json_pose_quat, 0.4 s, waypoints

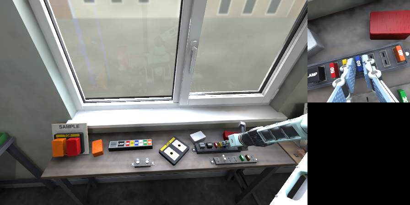R 608 -172 64, 48 13 -87, 27 -96 0, 17. Base. Camera 5 154 778, 78 17 -60, 22 -98 0
{"arm": {"position": [0.608, -0.172, 0.064], "rotation": [0.033, -0.957, -0.131, -0.255], "gripper": 0.017}, "base": [0.000, 0.000, 0.000]}

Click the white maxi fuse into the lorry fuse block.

{"arm": {"position": [0.607, -0.171, 0.076], "rotation": [0.032, -0.959, -0.132, -0.249], "gripper": 0.016}}
